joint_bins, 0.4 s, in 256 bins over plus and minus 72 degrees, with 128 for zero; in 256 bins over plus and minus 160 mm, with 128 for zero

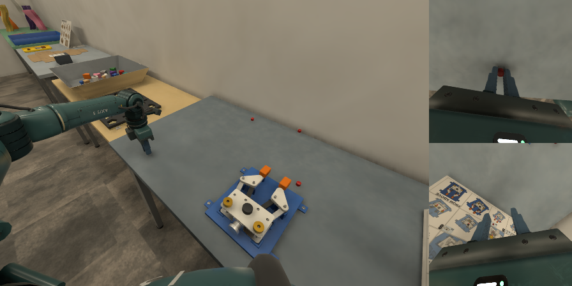R joints 102 77 -87 117 -81 102 -69, 370 -350 199, 0 0 -100, 94 34 0, 44. L joints 81 53 -93 69 -91 78 -20, 537 406 21, 0 0 -100, -58 -81 0, 14. Torso joints 347. Base. Head 15 40. Camera 112 22 485, 74 19 -65, 25 -97 0

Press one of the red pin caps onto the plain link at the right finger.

128 128 128 128 128 128 128 102 140 131 132 139 129 143 136 14 128 128 128 128 128 128
